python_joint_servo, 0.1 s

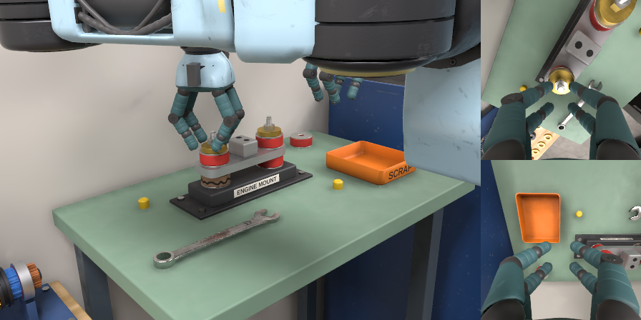R joints 124 44 -124 111 -70 74 147, 442 -174 149, 0 0 -100, 0 100 0, 27, tips 19 -21 131, 19 21 131, -19 21 131, -19 -21 131. L joints 90 28 -91 93 -90 89 -82, 483 73 113, 0 0 -100, -84 -54 0, 21, tips 18 19 131, 19 -19 131, -19 -19 131, -19 19 131. Torso joints 701. Base. Camera -119 495 346, 73 -59 -35, -64 -77 -4
right.servo_j([2.167, 0.760, -2.165, 1.938, -1.223, 1.283, 2.569])
right.gripper.move(0.027)
right.move_thumb(0.019, -0.021, 0.131)
right.move_index(0.019, 0.021, 0.131)
right.move_middle(-0.019, 0.021, 0.131)
right.move_ring(-0.019, -0.021, 0.131)
left.servo_j([1.569, 0.482, -1.584, 1.619, -1.576, 1.553, -1.438])
left.gripper.move(0.021)
left.move_thumb(0.018, 0.019, 0.131)
left.move_index(0.019, -0.019, 0.131)
left.move_middle(-0.019, -0.019, 0.131)
left.move_ring(-0.019, 0.019, 0.131)
torso.move(0.701)
base.move(0.000, 0.000, 0.000)

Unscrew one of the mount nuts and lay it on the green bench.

right.move_thumb(0.019, -0.022, 0.131)
right.move_index(0.019, 0.022, 0.131)
right.move_ring(-0.019, -0.021, 0.132)
left.servo_j([1.569, 0.471, -1.582, 1.576, -1.582, 1.555, -2.054])
left.move_middle(-0.019, -0.018, 0.130)
left.move_ring(-0.019, 0.018, 0.131)
